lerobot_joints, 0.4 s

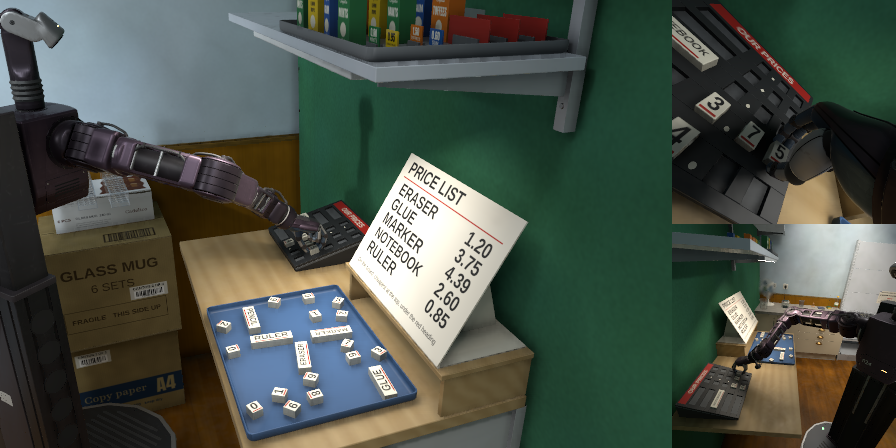R joints 57 81 -89 97 18 -49 97, 461 -500 52, 16 -16 -97, 75 -63 23, 21, tips 12 21 105, 20 55 106, 5 55 105, -9 36 47, -18 35 43. Torso joints 692. Base. Camera -779 -1254 758, 80 44 -40, 49 -87 1
{"j1.pos": 56.6, "j2.pos": 81.3, "j3.pos": -88.7, "j4.pos": 97.2, "j5.pos": 18.1, "j6.pos": -48.7, "j7.pos": 97.4, "grip.pos": 26, "thumb_x.pos": 12.1, "thumb_y.pos": 21.3, "thumb_z.pos": 104.6, "index_x.pos": 20.2, "index_y.pos": 55.0, "index_z.pos": 105.5, "middle_x.pos": 5.0, "middle_y.pos": 55.5, "middle_z.pos": 104.8, "ring_x.pos": -8.8, "ring_y.pos": 35.5, "ring_z.pos": 46.8, "little_x.pos": -18.2, "little_y.pos": 34.7, "little_z.pos": 42.8, "t1.pos": 691.7, "forward.pos": 0.0, "left.pos": 0.0, "turn_left.pos": 0.0}

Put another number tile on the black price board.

{"j1.pos": 55.3, "j2.pos": 81.7, "j3.pos": -88.8, "j4.pos": 97.5, "j5.pos": 15.0, "j6.pos": -47.5, "j7.pos": 101.0, "grip.pos": 8, "thumb_x.pos": 13.5, "thumb_y.pos": 35.8, "thumb_z.pos": 100.6, "index_x.pos": 19.1, "index_y.pos": 48.0, "index_z.pos": 103.6, "middle_x.pos": 4.5, "middle_y.pos": 50.7, "middle_z.pos": 103.3, "ring_x.pos": -9.0, "ring_y.pos": 35.8, "ring_z.pos": 46.6, "little_x.pos": -17.8, "little_y.pos": 34.7, "little_z.pos": 42.8, "t1.pos": 691.7, "forward.pos": 0.0, "left.pos": 0.0, "turn_left.pos": 0.0}
